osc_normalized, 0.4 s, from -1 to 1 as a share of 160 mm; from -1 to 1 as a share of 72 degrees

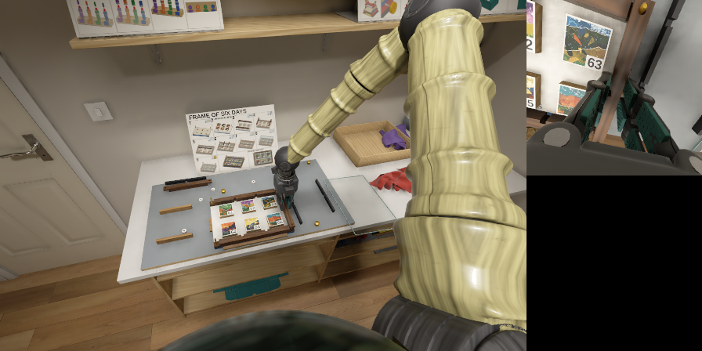R 633 -353 922, -1 -2 -100, -18 -98 2, 19. Base. Head -24 44. Camera 126 -34 1652, 66 -29 -70, -41 -91 0

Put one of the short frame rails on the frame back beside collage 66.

[0.002, -0.003, -0.033, 0.000, 0.000, 0.000, 1.00, 0.000, 0.000, 0.000, 0.000, 0.000]
